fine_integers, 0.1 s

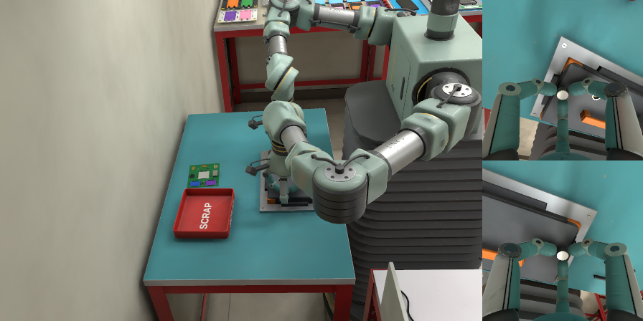R 410 14 36, -1 0 -100, -19 -98 0, 22, tips 0 -19 133, 17 9 132, -17 10 133. L 409 206 36, 0 -1 -100, 82 -57 0, 22, tips 0 19 133, 16 -10 132, -16 -9 133. Base. Camera 403 1055 825, 10 -78 -62, -99 -6 -9
40989,1391,3626,31250,-3016,-89,2226,0,-1902,13281,1657,944,13233,-1657,989,13273,40934,20577,3585,27818,14493,-40,2196,0,1936,13263,1635,-950,13228,-1623,-920,13279,0,0,0

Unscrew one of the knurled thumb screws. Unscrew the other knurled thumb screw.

40985,1396,3638,29116,-11763,-90,2258,0,-1896,13261,1583,894,13222,-1677,1012,13289,40930,20590,3634,30794,5992,-1,2216,0,1951,13275,1629,-951,13219,-1569,-902,13259,9,8,2
